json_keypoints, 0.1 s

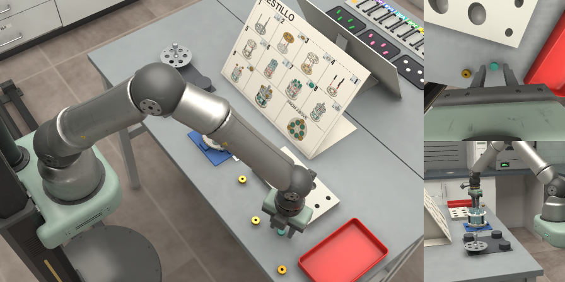R 397 -433 875, 0 0 -100, 34 -94 0, 38. Base. Camera -67 -767 2004, 35 47 -81, 81 -59 0
{"arm": {"points": [397.3, -432.6, 995.4, 387.3, -405.3, 875.3, 407.4, -459.9, 875.4]}, "base": [0.0, 0.0, 0.000]}

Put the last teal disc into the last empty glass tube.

{"arm": {"points": [396.7, -432.3, 988.4, 386.5, -404.8, 868.4, 406.6, -459.4, 868.3]}, "base": [0.0, 0.1, 0.000]}
